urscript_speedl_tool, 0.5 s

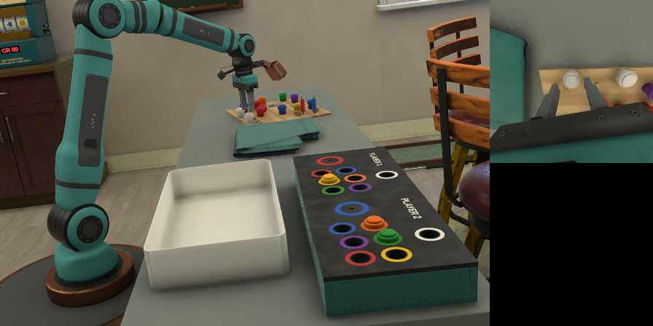R -41 428 1905, 0 100 0, -49 0 87, 45. Base. Camera 1238, -4 32 95, 99 12 0

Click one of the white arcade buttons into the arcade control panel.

speedl(in_tool([0.000, 0.000, 0.039, 0.00, 0.00, 0.00]), a=5)
rq_move(152)
set_base([0.000, 0.000, 0.000])
